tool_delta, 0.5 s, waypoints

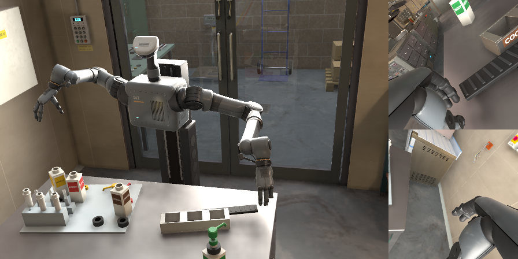R -786 763 1862, 1 100 0, -78 0 -62, 96, tips 17 -13 122, 29 106 123, 6 107 125, -18 107 121. L 208 993 1361, 0 100 0, -1 0 100, 23, tips 17 -26 124, 25 -65 125, 6 -65 125, -13 -40 67. Base. Camera 1906, -3 43 90, 100 7 0

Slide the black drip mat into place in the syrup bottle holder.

R500500500t500500500 L538500513500500500483t500490500i499506500m500508500r500500500 B500500500
